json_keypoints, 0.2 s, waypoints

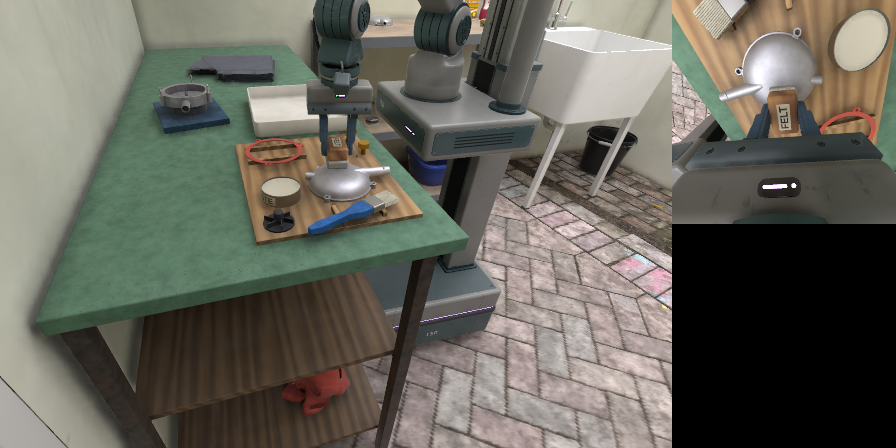R 403 294 890, 1 0 -100, 99 -15 1, 37. Base. Camera 578 917 1195, -22 -77 -60, -97 25 3
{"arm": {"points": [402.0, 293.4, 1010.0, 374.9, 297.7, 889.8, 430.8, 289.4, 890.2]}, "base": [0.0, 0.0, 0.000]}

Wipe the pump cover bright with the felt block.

{"arm": {"points": [429.5, 302.2, 1008.9, 420.4, 303.3, 888.8, 440.6, 300.3, 889.0]}}
